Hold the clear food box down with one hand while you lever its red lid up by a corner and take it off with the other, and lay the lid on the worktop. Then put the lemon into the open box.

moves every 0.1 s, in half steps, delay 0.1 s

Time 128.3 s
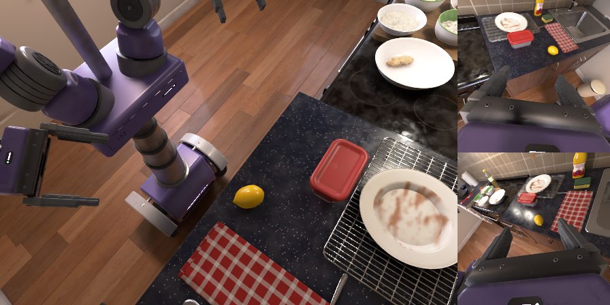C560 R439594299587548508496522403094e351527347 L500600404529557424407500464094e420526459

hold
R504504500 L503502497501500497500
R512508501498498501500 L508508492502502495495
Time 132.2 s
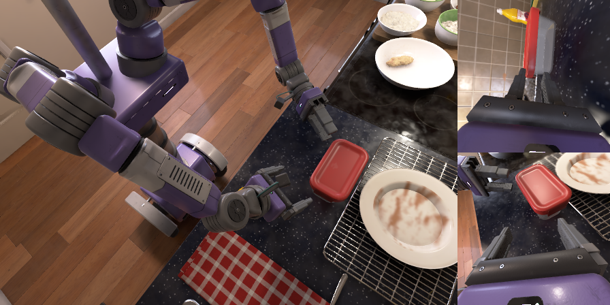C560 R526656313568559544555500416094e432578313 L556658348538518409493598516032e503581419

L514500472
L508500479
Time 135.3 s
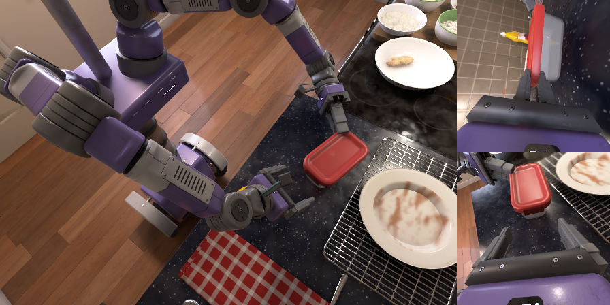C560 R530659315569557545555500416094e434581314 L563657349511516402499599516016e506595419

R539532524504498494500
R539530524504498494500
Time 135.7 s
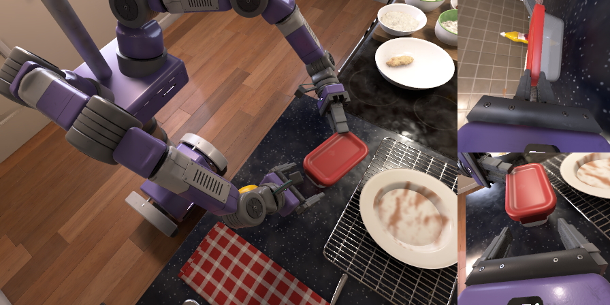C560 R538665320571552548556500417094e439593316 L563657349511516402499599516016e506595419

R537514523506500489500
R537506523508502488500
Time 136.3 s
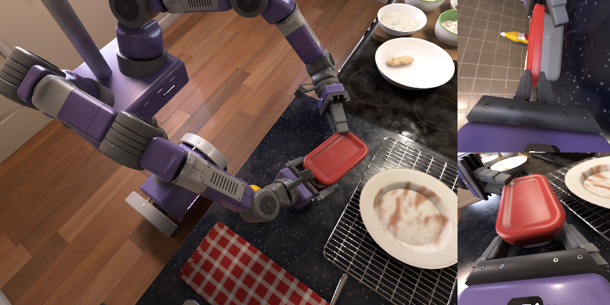C560 R549668327576540551556500417094e443608321 L563657349511516402499599516016e506595419

R508500503501500497500
hold
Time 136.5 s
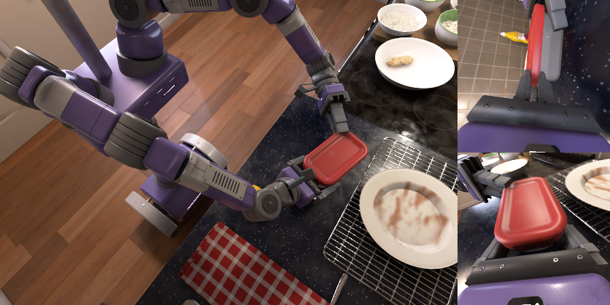C560 R549668328576539551555500417094e443609321 L563657349511516402499599516016e506595419

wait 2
R500500500500500500460
R500500500500500500460
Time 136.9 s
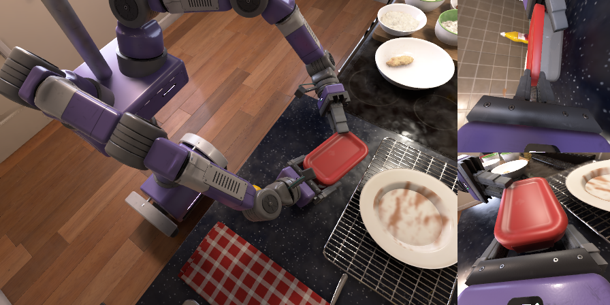C560 R550668328577539551556500417094e443609322 L563657349511516402499599516016e506595419

R500500500500500500460
R500500500500500500460
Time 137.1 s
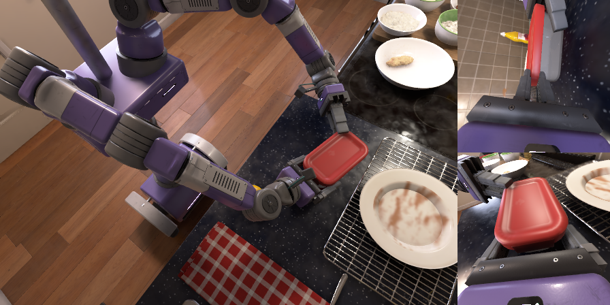C560 R549668328577539551556500417083e443609322 L563657349511516402499599516017e506595419

R500500500500500500490
R501500502500498500490
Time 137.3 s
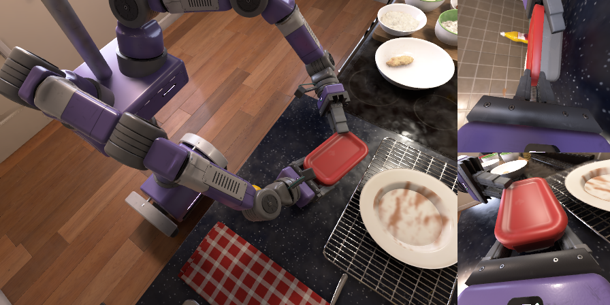C560 R550668328577539551555500416081e443609321 L563657349511516402498599516017e506594419

R501504502500498500490
R501508502500498500490
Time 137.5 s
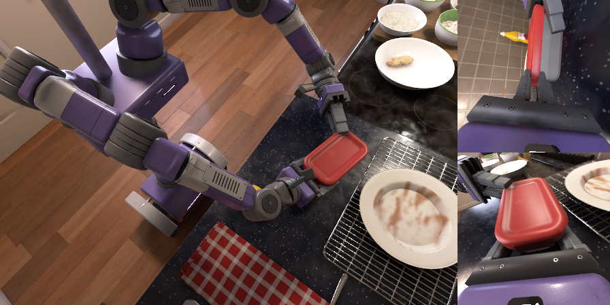C560 R550668328577539551555500417080e443609321 L563657349511516402498599516017e506594419

R498512501
R498518501
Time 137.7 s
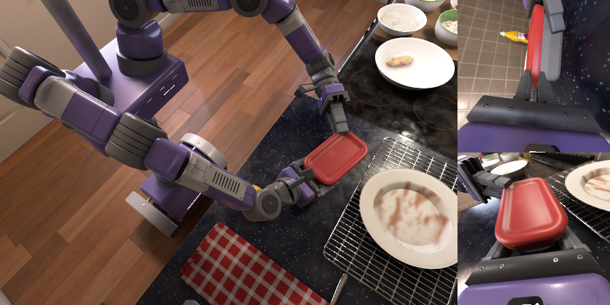C560 R550668328577538551555500417080e443610322 L563657349512516402499599516017e506595419

R498520501
hold
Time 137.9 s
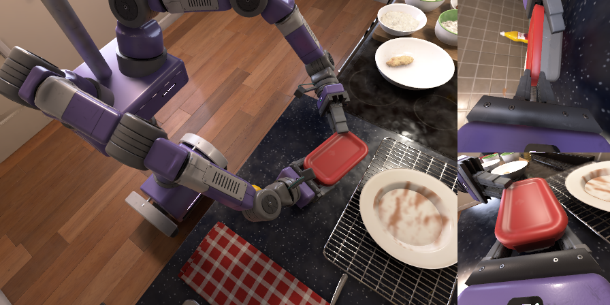C560 R550668328577538551556499417080e443611322 L563657349512516402499599516017e506595419

hold
L502498499505502502500
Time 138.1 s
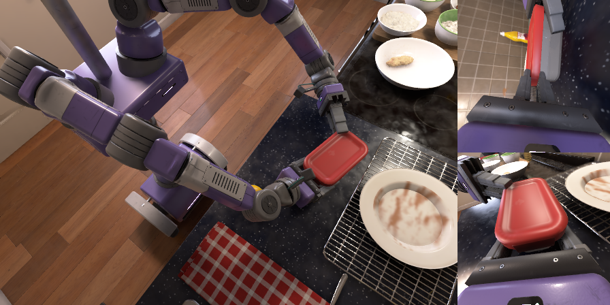C560 R550668328577538551556499417080e443611322 L563657349512516402499599516017e506595419

L502492499510500502500
L502486499510500502500
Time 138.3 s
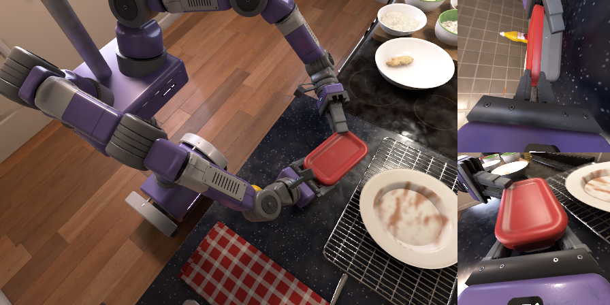C560 R550668328577537552556500417080e443611322 L563657349511518402499598518017e505593419

L503484501508500503500
L502484504509500505500
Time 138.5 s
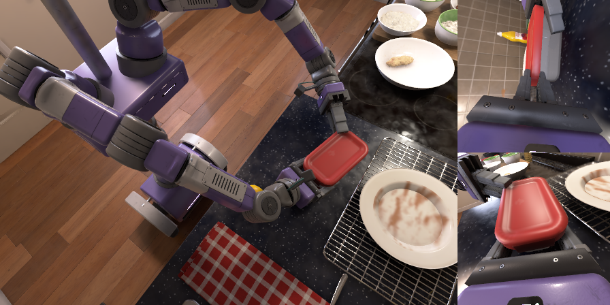C560 R550668328577537552556501417080e443611322 L563656349511521403499598521017e505591419

L502482504509500505500
hold
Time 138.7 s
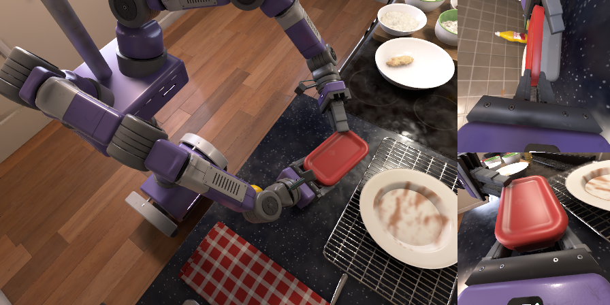C560 R550667328576537553556502417080e443611322 L563655349511525404499597525017e504587418

L503490503
hold
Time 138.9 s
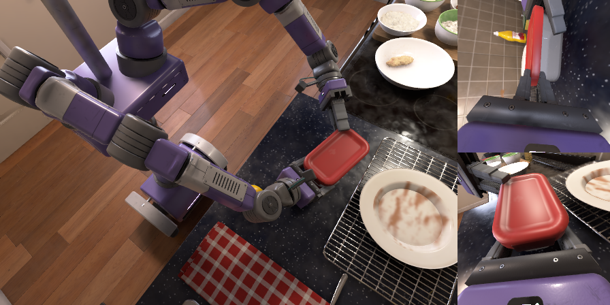C560 R550667328577537552556500417080e443611322 L562654349511526404498597526017e504586418

hold
L503502503499500507500
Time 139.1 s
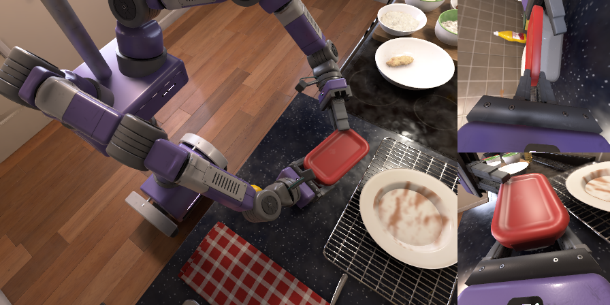C560 R550667328577537552556501417080e443611322 L563654349511526404498597526017e504587418

L505506502498500516500
L505510502498500521500
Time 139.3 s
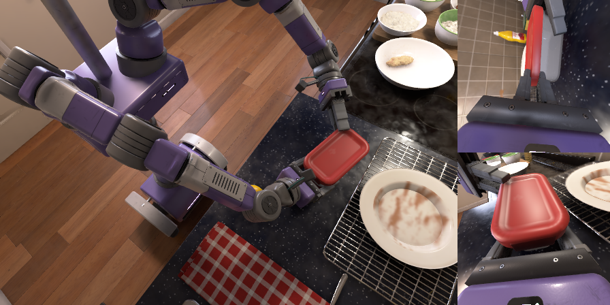C560 R550667328577538552556501417080e443611322 L563654349510526404495597525017e504588418

L506508504499500522500
L512502508498500516500
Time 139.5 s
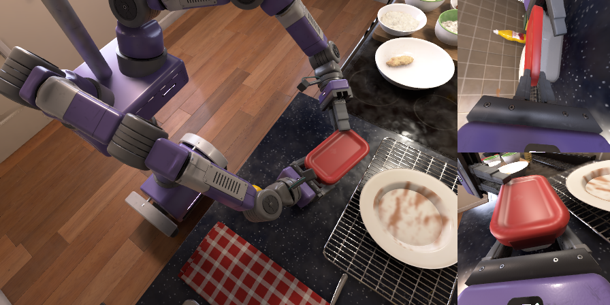C560 R550668328577538552556501417080e443611322 L563655349508525404489596524017e505590418

R497520497 L519494513
R497512497496500502500 L522474514493498503500
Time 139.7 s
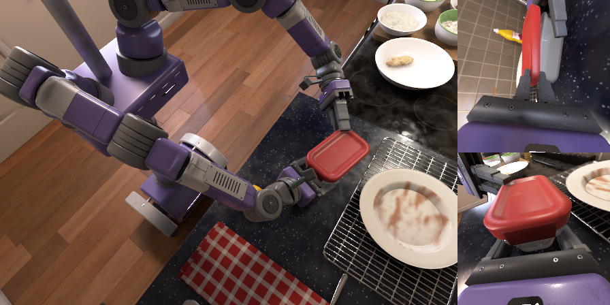C560 R550668328577538552555501417080e443611322 L564655350506525403485596524017e505592418

R497502497499500503514 L512456508482500499500
R497500497 L508450503479500498500
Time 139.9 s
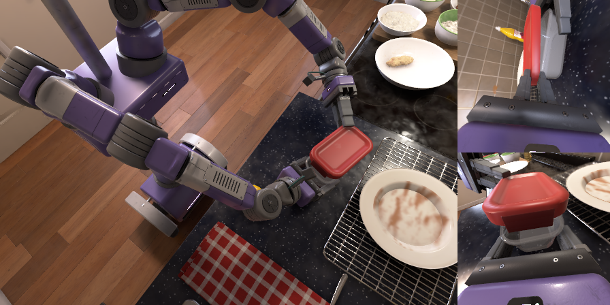C560 R550668328577538551556499417080e443610322 L566651352507521403483597520017e505592421

L503456503484500498500
L501474502490500498500
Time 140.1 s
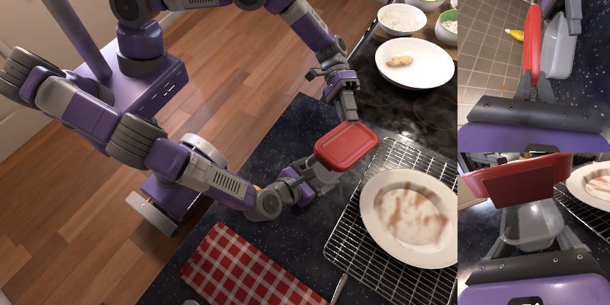C560 R550668328577539551556500417093e443610322 L567646352507514401484598513017e505591422

R500498500
hold
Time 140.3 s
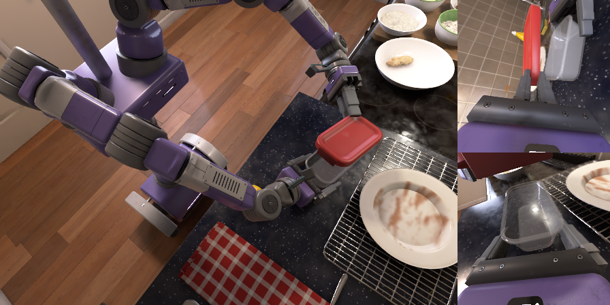C560 R550668328577539551556500417094e443609322 L567644353507511401485598510017e506591423

hold
hold
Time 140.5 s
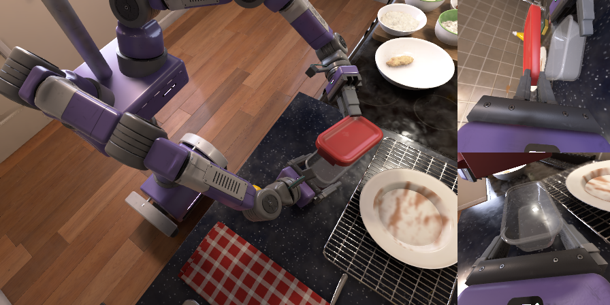C560 R550668328577539551556500417094e443609322 L567644352507511401485598510017e506591423

hold
R494500496499500503500 L493500510502500499500
R487500490498500505500 L483500521504500498500
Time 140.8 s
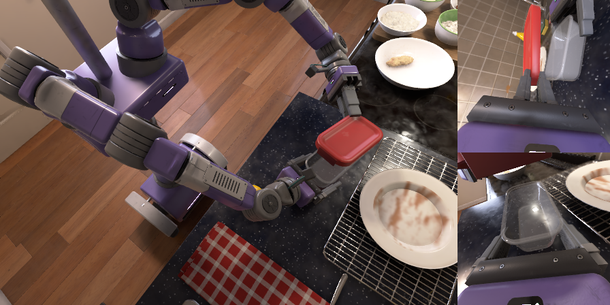C560 R549668328576539551556500417094e443608321 L567644353507511401485598510017e505590423

R474496481496500506500 L467500539506500495500e491454510
R463488475493500510500 L453502556511500491500
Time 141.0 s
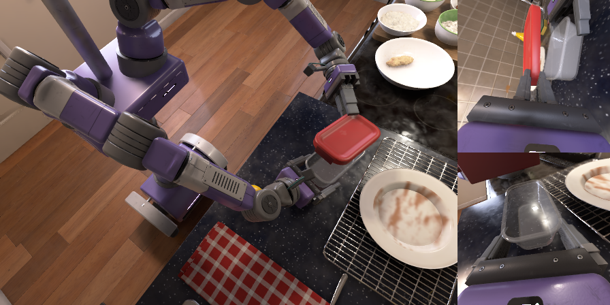C560 R548668326575541551556500417094e442605319 L565644356508513401486598512017e505585424

R451476469490500513500 L442500567513500490500
R449464468489500516500 L438502571515500489500
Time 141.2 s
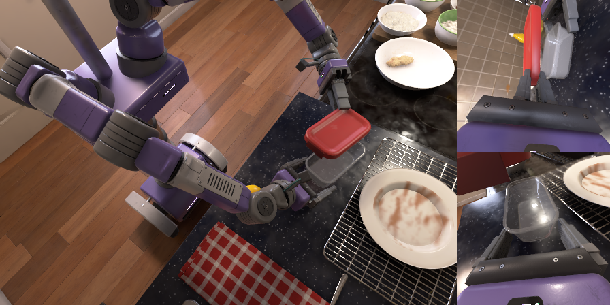C560 R543666323574546549556500417094e440597316 L559644362509518402490598517017e503577428

R453450468489502516500 L443510565513500490500
R456438474491502515500 L457522550512500492500
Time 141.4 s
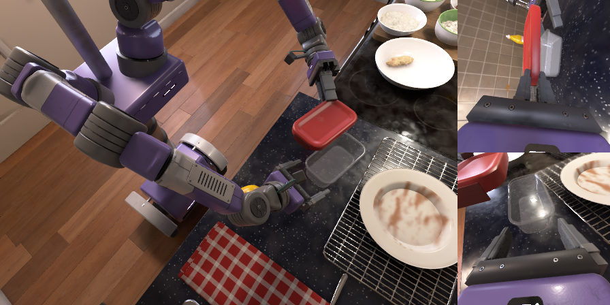C560 R537661320571552547555500417094e437587315 L552644370510522403494597522017e501571431

R449442474493508514500e473406508 L473538532509502496500
R439452472495514513500 L486550517506502499500
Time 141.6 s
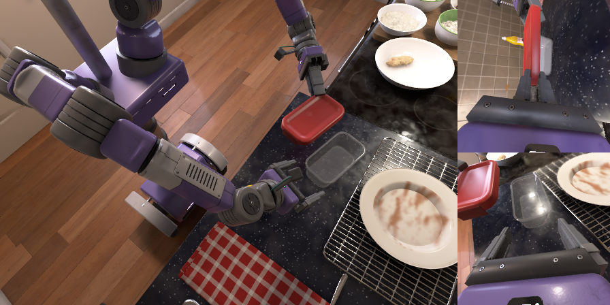C560 R533656317570556545555500416094e435582315 L549646374511525404496597525017e500570432

R425468470498522510500 L494556507506500499500
R411482467499528507500 L498554501506500499500
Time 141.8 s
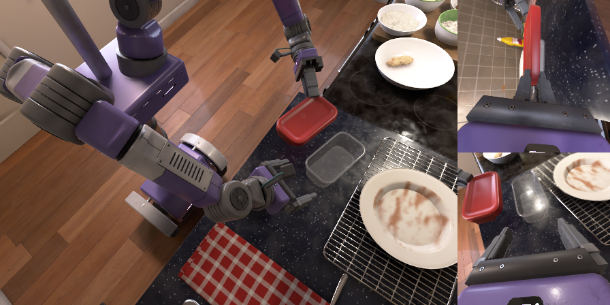C560 R525649313569561538548501412094e427566315 L547653377510528405496596528017e502574432

R401488465499530507500 L499544498507500501500
R399488464501530506500 L500534500507498501500
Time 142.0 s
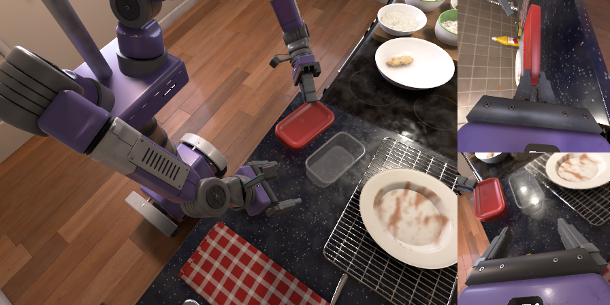C560 R517648310572562532540501408094e423562314 L547658377510530405497595530017e503576432

R399490466501530506500 L501522502
R402490467501528506500 L500514500502500499510
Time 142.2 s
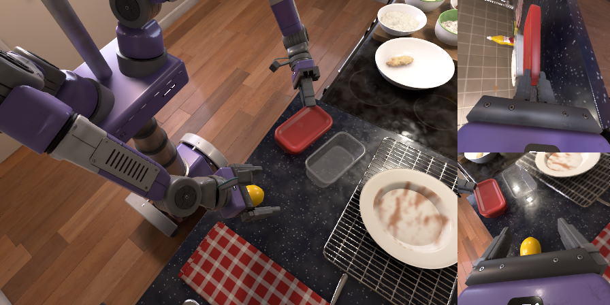C560 R503646305574564521526502403094e409553311 L547662377510533406496594533017e503579431

R404490466501528506500 L502504499502500499508
R404490466501530506500
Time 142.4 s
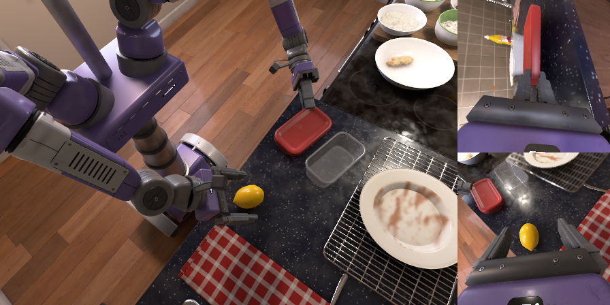C560 R492645302574566513515503401094e400549310 L547664376510533406497594533017e503579431

R402490467499530507500 L500504500504500500500
R402490467499530507500 L499510503510500502500
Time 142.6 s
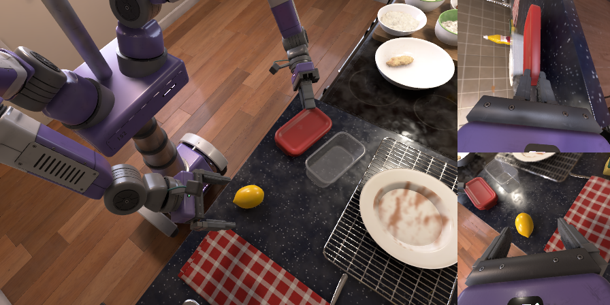C560 R481644298574568504503503400094e393544312 L547664376511534407496594534025e503579431

R401488465501530506500 L498512510514500502500
R400488463501530506500 L498510516516500502500e493482484
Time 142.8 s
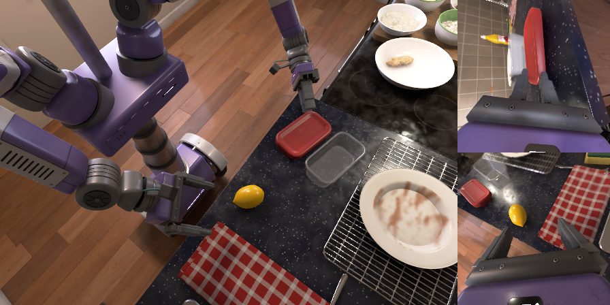C560 R470642294572569495491502400094e387540315 L547665377510538408495592538025e503577430

R404490466501528506500 L496504521517500503500e491478489
R415490470500526504500 L493494523516498506504e488470497
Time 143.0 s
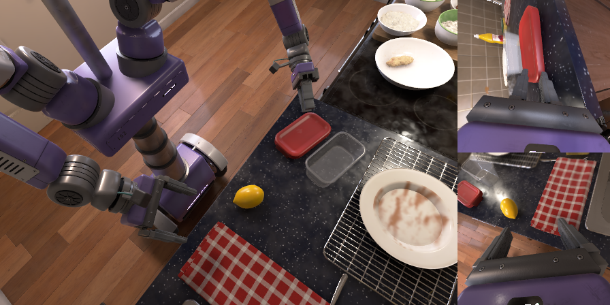C560 R459641290569571487480502402094e380536319 L547666379510544411495590544025e502575428

R436492478500520504500 L486478513514492511500e480452494
R460496485500512504500 L479464496514486518507
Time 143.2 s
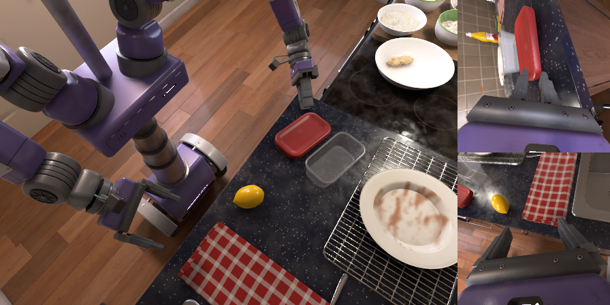C560 R450640287567572481471502404094e376534321 L546665382510550414492587549025e500570428

R481500491 L475456487516484521500
R494500496500502500500 L471452484515482524511
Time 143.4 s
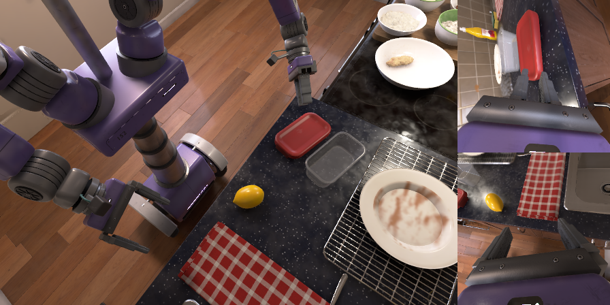C560 R447639286565573478467501405094e375534322 L543660381511555417482583553031e496562426

L470448483515482524500
L470448483515482524504
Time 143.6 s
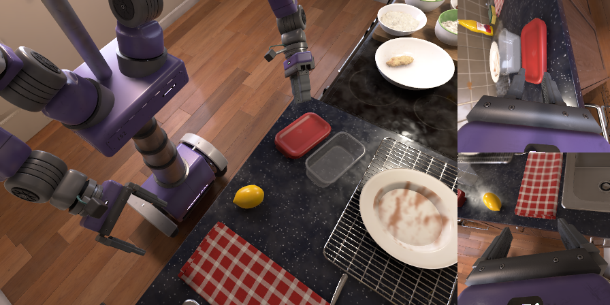C560 R446639285565573478467501406094e375534322 L540655379511561421471578556036e490554425

L469450479516480526500
L468456473514480527506
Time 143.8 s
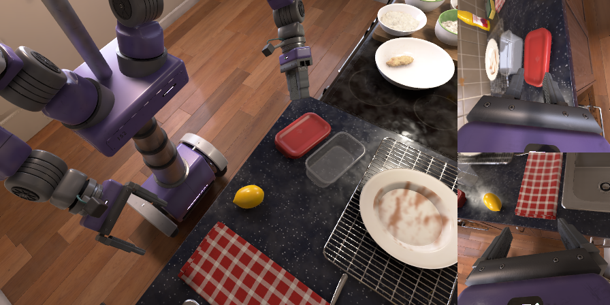C560 R447639286565573478467501406094e375534322 L536649377511566426460571558040e484548424

L465472461509478525500
L463492451506476524507
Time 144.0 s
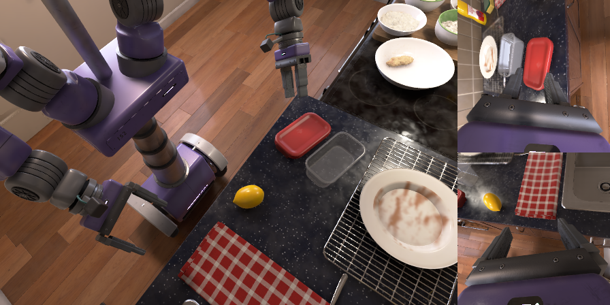C560 R447639285565573478467501406094e375534322 L533644373510571430449564557046e480543422

L462502445504476524500
L462506438502474523506
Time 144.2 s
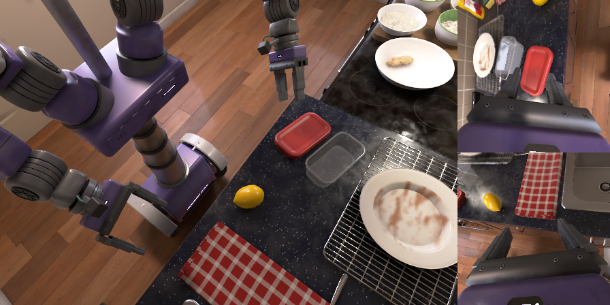C560 R447639286565573478467501406094e375534322 L529644369510573432440559554053e478543421

L459508437502474523500e481494462
L459508437502474523507e480496461
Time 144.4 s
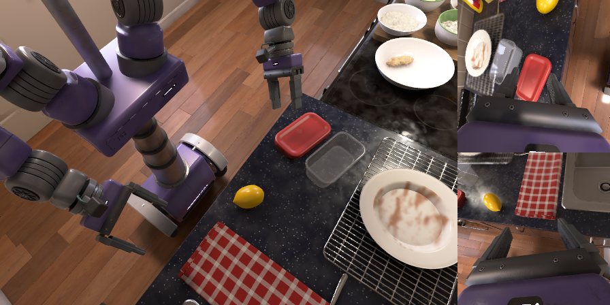C560 R447639286565573478467501406094e375534322 L524645361510574434428551547059e475541415

L460510439501474522500e482500464
L462508438499474522506
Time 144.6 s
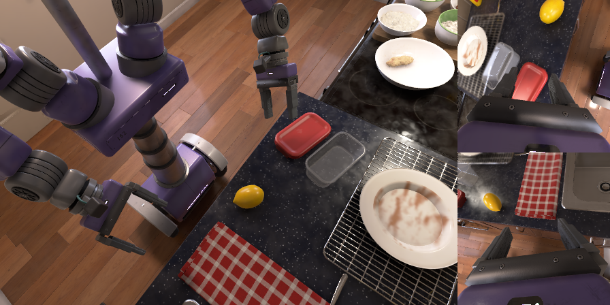C560 R447639286565573478467501406094e375534322 L519646354510576435419544539066e473541411

L462506438500474524500
R500500500 L462508440502474523507
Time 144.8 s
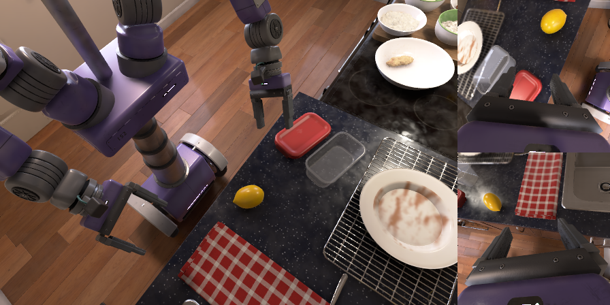C560 R447639286565573478467501406094e375534322 L515647347510576436412537531072e471541407

L462508440501474522500
L459508437501474522506
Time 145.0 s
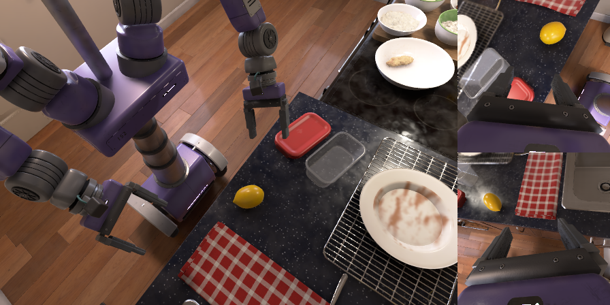C560 R447639286565573478467501406094e375534322 L511648340509578438407528522079e470542404

L459508437502474523500
L460508439502474523507
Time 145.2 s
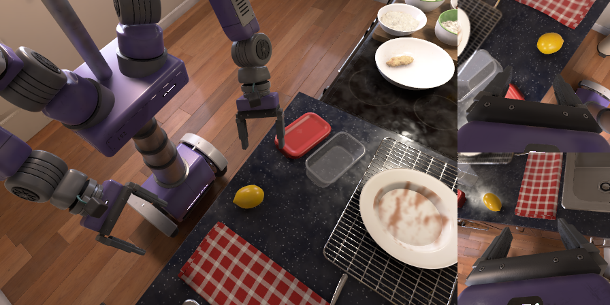C560 R447639286565573478467501406094e375534322 L506649333509579439403520512085e468543399

L460506439501474522500
L461506441501476522500
